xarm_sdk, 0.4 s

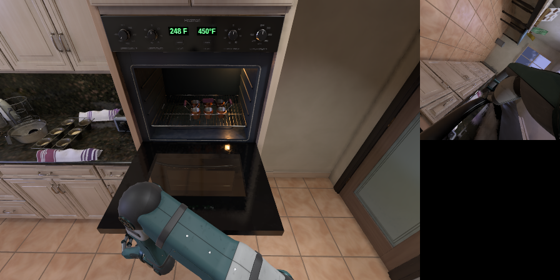R 453 381 144, 95 15 -26, -21 96 -20, 0, tips 15 42 124, 22 51 125, 4 49 125. Base. Head -15 38. Camera 24 151 945, 76 -20 -62, -26 -97 0
arm.set_servo_cartesian([453.2, 380.9, 143.9, -142.0, 71.0, -131.3])
arm.set_gripper_position(0)
arm.move_thumb(14.9, 41.5, 124.1)
arm.move_index(21.6, 51.4, 125.4)
arm.move_middle(4.1, 49.4, 125.0)
base.move(0.0, 0.0, 0.0)
head.move(-15.0, 38.3)

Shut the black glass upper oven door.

arm.set_servo_cartesian([456.6, 378.9, 144.6, -141.9, 70.9, -131.8])
arm.move_thumb(15.3, 44.3, 123.0)
arm.move_index(20.9, 48.8, 124.5)
arm.move_middle(4.2, 48.8, 124.7)
base.move(-0.1, 0.0, 0.0)
